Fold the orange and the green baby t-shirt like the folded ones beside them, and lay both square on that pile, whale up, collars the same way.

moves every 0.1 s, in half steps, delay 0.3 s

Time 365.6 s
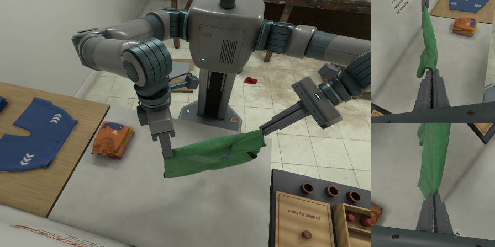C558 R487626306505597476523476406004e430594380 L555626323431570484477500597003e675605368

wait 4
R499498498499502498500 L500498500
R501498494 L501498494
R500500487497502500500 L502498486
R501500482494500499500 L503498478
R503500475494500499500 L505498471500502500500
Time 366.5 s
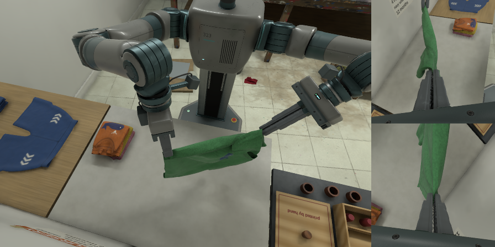C558 R487626306505597476523475406004e430594380 L555626323431570483477500597003e675605368

R504500469493502498500 L506500465
R507500462492502499500 L507500460
R509500456490502497500 L509502453499502498500
R508500448489502498500 L509500446e481496482
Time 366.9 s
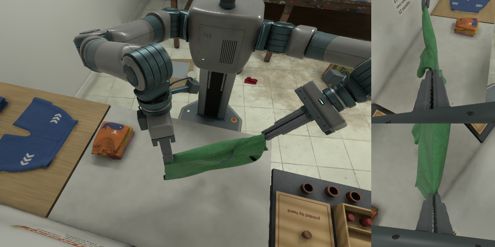C558 R488626301506596473522473406004e433594379 L556626317431570484478500597003e673606366

R509500443488502497500 L510500437
R510502440486504498500 L512502433500502500500
R510502437485504497500 L512502430
R512502436485502497500 L512502430500502500500
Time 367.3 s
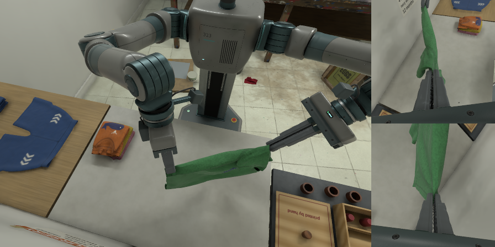C558 R489626292507595468520467408004e437595376 L558626307431571485479500598003e671606364

R510500437488502497500 L514500429497502500500
R510500437486502498500 L512500430
R512500436486504498500 L512502430497502500500
R513502438486504498500 L512502430
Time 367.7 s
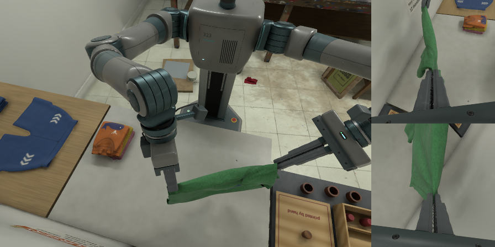C558 R492627280508592461518460410004e442596373 L561627295431571486481500598003e666607359

R510502440488504497500 L512502433500502500500
R509502446488502497500 L511500439500502500500
R507500450488502497500 L509500446e458494471
R507498457489502498500 L508500451
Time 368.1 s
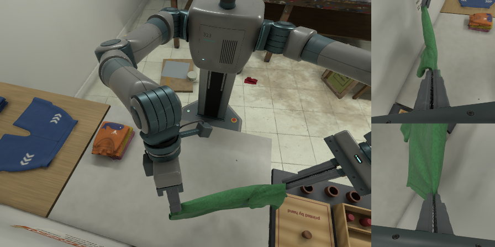C558 R494628269508589454516454413004e450597370 L563628282430571487482500598003e660608354

R507498462490502500500 L506498458
R505498471492502499500 L506498465499500498500
R505500476 L505500474
R502500483494500499500 L503498480
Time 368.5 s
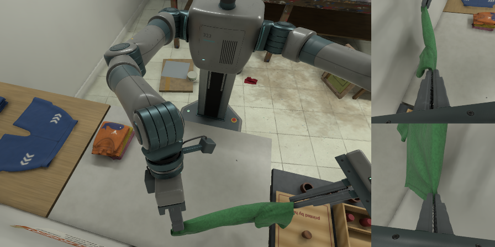C558 R495628260509586449514448416004e456598368 L565628272430571488483500599003e654607350

R499498488 L502498486
R499498496
hold
hold
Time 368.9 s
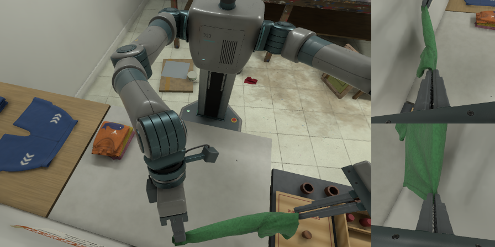C558 R496629255509584446514446417004e460599367 L566628267430571488483500599003e651607348

hold
hold
L498498504500502500500
hold
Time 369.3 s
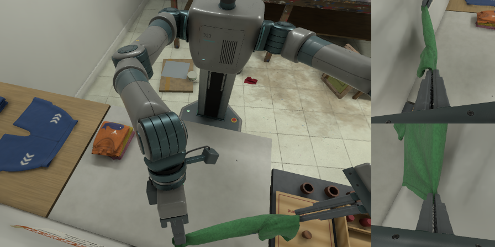C558 R496629255509584446514445417004e460599367 L566628267431571488483500599003e650607348

R498498507
hold
hold
hold
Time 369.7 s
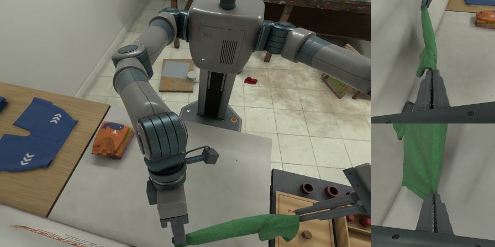C558 R496629255509584446514445417004e460599367 L566629267430571489484500599003e650607347

hold
R499498508 L498498507
R497500512 L496500511
R493502518497500500500 L495502516
R491504522 L493504523
R491508527496500498500 L490508530500498500500
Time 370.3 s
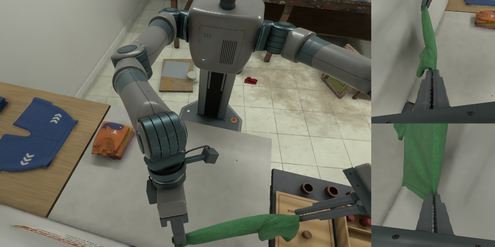C558 R496629256509584446514445417004e459599367 L566629267430571489484500599003e650607348

R491510532 L488510534
R488514537496498498500 L489512538
R487516540 L488514544
R486520544499496498500 L485518549500498500500
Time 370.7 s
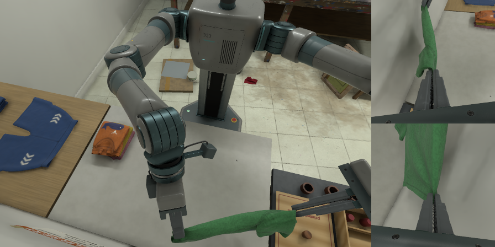C558 R495630259509583445514444418004e451601369 L565630271431571488483500599003e654608350

R485524547 L483524553
R483530551500496500500 L482530556498500501500
R483536553500496500500 L483534561498504501500
R483540553500496500500 L483538563499506498500
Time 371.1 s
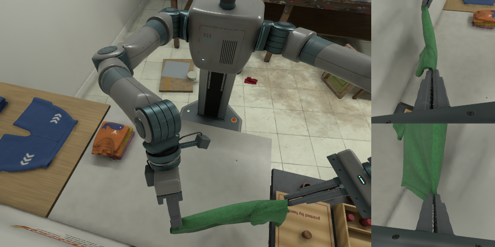C558 R493633265510582443515442420004e440604372 L563633278431571487482500598003e659610353

R484542552502496499500 L481542565499508498500e520512513
R483546551502494499500 L480544563498510497500
R483548551 L482546562496512498500
R483548551500496500500 L482548562496514498500
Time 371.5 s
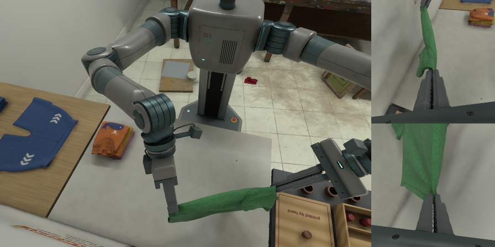C558 R491639273511582443516442420004e432607375 L560639287430571487483501599003e664612356

R483548551500496500500 L480548560496514498500
R484546552500496500500 L480548560498514497500
R482546552500496500500 L482546559498514497500
R483548551502496499500 L482546559498516497500
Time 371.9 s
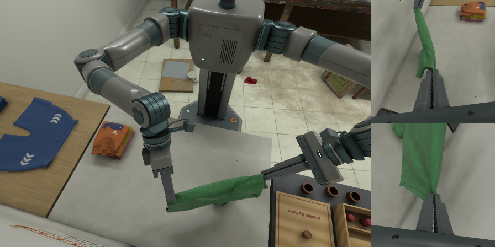C558 R488649282513582444519442421004e420614381 L557649299431572491491504599003e668616359

R483548551502496499500 L482546559496516498500
R483550551 L482548559496518498500
R483548551500498500500e463522531 L482550559496518498500
R483548551500496500500e465524529 L481548557496518498500e498514497
